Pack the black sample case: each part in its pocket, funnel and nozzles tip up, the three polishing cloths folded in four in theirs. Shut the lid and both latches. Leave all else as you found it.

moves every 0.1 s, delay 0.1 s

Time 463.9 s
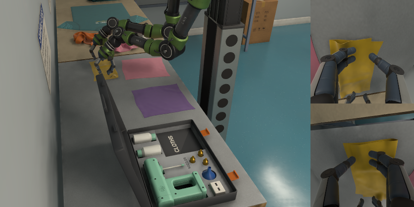C535 R408716690482598495594518528030t500476646i512523647m488523646e521667683 L423716644482598495406481472030t500524645i512477647m488477646e519659598

R478508493 L482508492
R487510496 L489510495
R492509497 L493509497
R495507498 L495507498
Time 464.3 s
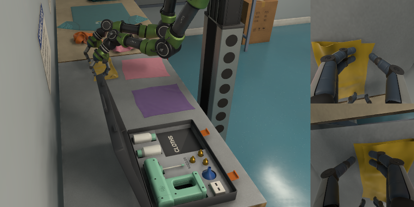C535 R400718687482598495594518528030t500476646i512523647m488523646e513666684 L417718641482598495406481472030t500524645i512477647m488477646e515657599

R496504498 L496504498
R495501498 L493501497
R494500497 L490500496
R493499497 L488500495
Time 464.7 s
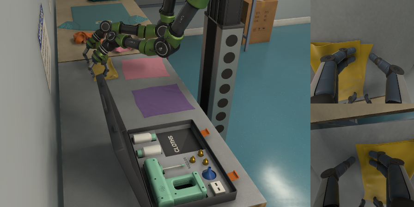C535 R399720687482598495594519528030t500476646i512523646m488523646e511666684 L415720641482598495406481472030t500524645i512477647m488477646e513656600

R492499497 L487500495
R492500497 L488500495
R494499497 L490499496
R496497498 L493497497
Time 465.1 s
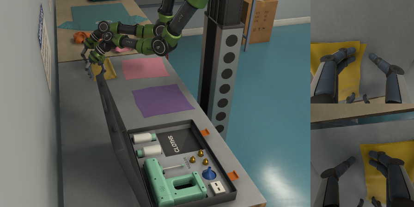C535 R396720686482598495594519528031t500476646i512523646m488523646e509666684 L411720639482598495406481472030t500524645i512477646m488477647e510654601

R498494498 L496494498
R499488499 L499489499i500501500
R501483499 L501484499
R501483499 L502483499
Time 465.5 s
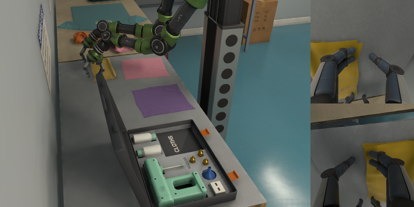C535 R395718686482598495594519528030t500476646i512523646m488523646e508666684 L409718639482598495406481472030t500524645i512477647m488477647e508654601

R502486500 L502486499
R501491500 L501491500
R501495500
hold
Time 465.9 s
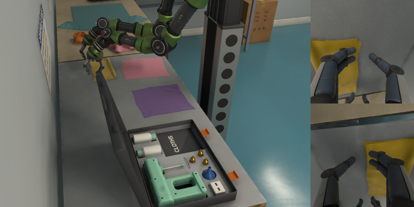C535 R395714686482598495594519528030t500476646i512523646m488523646e508666684 L410714639482598495406481472030t500524645i512477646m488477647e509654600

hold
hold
R502497499t500496500i500504500m500504500 L501497499t500505500i500495500m500495500
R502495500t500494500i500506500m500506500 L502495498t500510500i500489500m500490500
R502492501 L502491497i500490500
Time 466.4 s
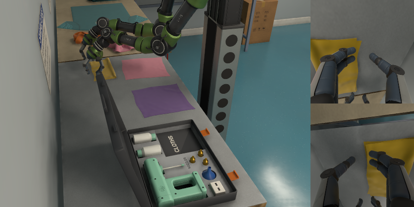C535 R395713686482598495594519528034t500474646i512525646m488525646e508666684 L410714639482598495406481472035t500527645i512475647m488475647e509654600

R503489503 L502488497501499500500
R505485504 L502485497502497500500
R507482505 L503485497503494500500
R510479507500501499500 L503486497505491500500
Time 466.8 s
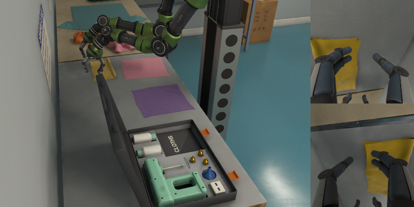C535 R396710687482598495594519528042t500470646i512529646m488529646e508666684 L410710638482598496406481470050t500534645i512467647m488467647e510654600

R513478509 L504488497506488500500
R517479511500501498500 L504491498508484500500
R521480513501502497500 L505495499510481500500
R525482514501502496500 L505498500511479501500
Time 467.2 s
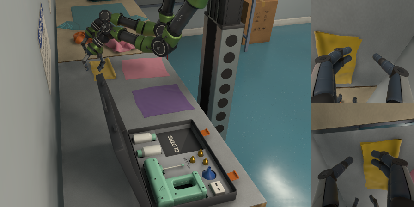C535 R400704690483598495595518527042t500470646i512529646m488529646e510666684 L411707638482598500412484456050t500534645i512467647m488467647e510655599

R528483515501502496500 L505499500511479501500
R530484515501502495500 L505500500511478501500
R531485515501502495500 L505500500511478500500
R531486516501502495500 L505500501511477500500
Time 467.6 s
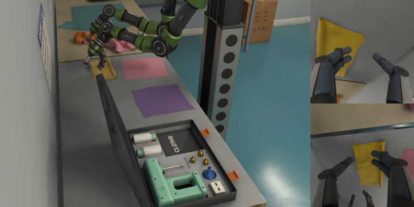C535 R408699695487599496596513525042t500470646i512529646m488529646e514666684 L412707638480598508425490435050t500534645i512467647m488467647e510655599

R531486516502502495500 L505500501511477501500
R531486516502503495500 L505501501511478501500
R531485516502503495500 L505501501511478501500
R531485516501503495500 L505500501511478501500
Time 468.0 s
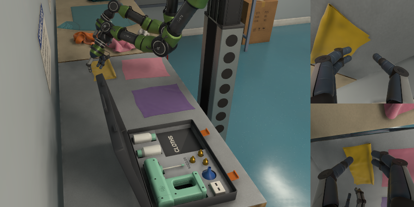C535 R418694701492600498597508523042t500470646i512529646m488529646e518667684 L413707639476596515443499418050t500534645i512467647m488467647e510655599

R531486515501502494500 L505500501511477501500
R529487514501502495500 L505500501511477501500
R527488513501502495500 L506500501510477500500
R523489511501502496500 L505500501510477500500
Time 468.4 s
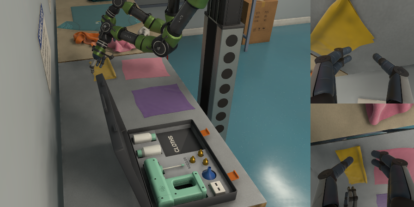C535 R427690706498600500598502520042t500470646i512529646m488529646e521667683 L414707640471594520466509407050t500534645i512467647m488467647e510655599

R519491509 L505499502510477501500
R514493507501501498500 L505499502510477501500
R510495505 L505499502510477501500
L505500501510477500500
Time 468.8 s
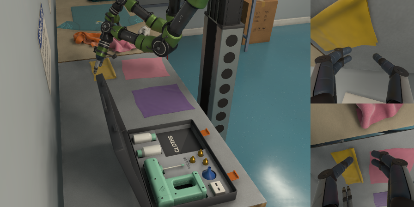C535 R433688709501600500598499519042t500470646i512529646m488529646e523667683 L416707640465591522490519402050t500534645i512467647m488467647e510655599

R504498501500500499500 L505500501510477500500
R502499500 L505500502510477500500
L505499502510477500500
R501499499 L505499502510477500500
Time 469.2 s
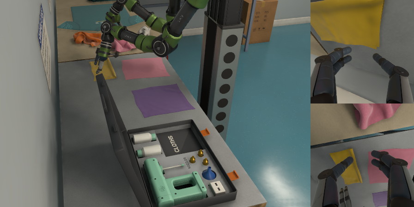C535 R434687710502600500598498519042t500470646i512529646m488529646e523667683 L417707641459588522515530406050t500534645i512467647m488467647e510655599

L505499502510477500500
L504499502510477500500
L504499503510477500500
L504499503509477499500
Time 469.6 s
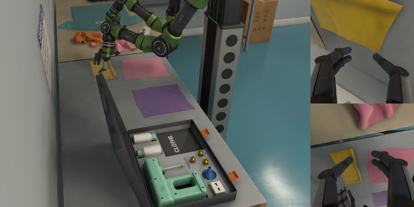C535 R434687710502600500598498519042t500470646i512529646m488529646e523667683 L418707642453586520538540417050t500534645i512467647m488467647e510655599

L504500503509477499500
L504500503509477499500
L503500504509477499500
L503499504509477499500
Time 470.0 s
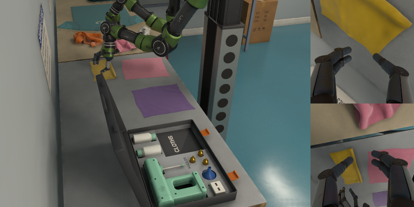C535 R434687710502600500598498519042t500470646i512529646m488529646e523667683 L419707643449584516558547433050t500534645i512467647m488467647e510655600

L503499504508478499500
L503499502506484499500
L502499501
hold
